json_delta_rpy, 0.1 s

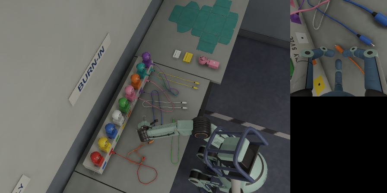R 594 27 31, 27 -55 -79, -35 71 -61, 22, tips 0 -19 133, 17 10 133, -17 9 132. Base. Camera 211 709 1868, 22 -42 -88, -92 -40 -4

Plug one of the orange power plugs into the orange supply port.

{"arm": {"position": {"x": -1.4, "y": 0.4, "z": -3.0}}}
